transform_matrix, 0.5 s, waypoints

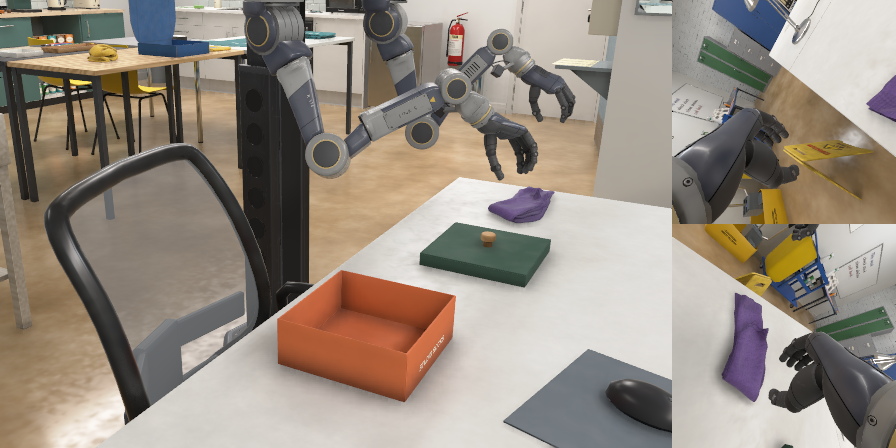R 535 69 108, 36 -4 -93, 38 92 11, 46, tips 15 16 124, 21 77 125, 4 77 125, -13 77 122, -27 79 109. L 478 415 172, 12 31 -94, -99 -4 -14, 46, tips 15 -17 124, 21 -77 126, 4 -77 125, -13 -78 122, -28 -80 109. Base. Camera 1144 -1313 504, -59 74 -34, 78 63 2
right matrix: -0.853 0.381 0.356 0.535 0.394 0.918 -0.038 0.069 -0.342 0.107 -0.934 0.108; gripper: 0.046; thumb: 0.015 0.016 0.124; index: 0.021 0.077 0.125; middle: 0.004 0.077 0.125; ring: -0.013 0.077 0.122; little: -0.027 0.079 0.109
left matrix: 0.082 -0.989 0.124 0.478 -0.950 -0.040 0.311 0.415 -0.303 -0.143 -0.942 0.172; gripper: 0.046; thumb: 0.015 -0.017 0.124; index: 0.021 -0.077 0.126; middle: 0.004 -0.077 0.125; ring: -0.013 -0.078 0.122; little: -0.028 -0.080 0.109
base: 0.000 0.000 0.000

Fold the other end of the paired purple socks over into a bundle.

right matrix: -0.814 0.426 0.394 0.534 0.474 0.880 0.028 0.067 -0.335 0.209 -0.919 0.018; index: 0.021 0.078 0.125; middle: 0.004 0.077 0.126; little: -0.028 0.079 0.109
left matrix: 0.082 -0.989 0.124 0.478 -0.949 -0.040 0.311 0.415 -0.303 -0.143 -0.942 0.172; thumb: 0.015 -0.016 0.124; ring: -0.013 -0.078 0.121; little: -0.027 -0.079 0.109
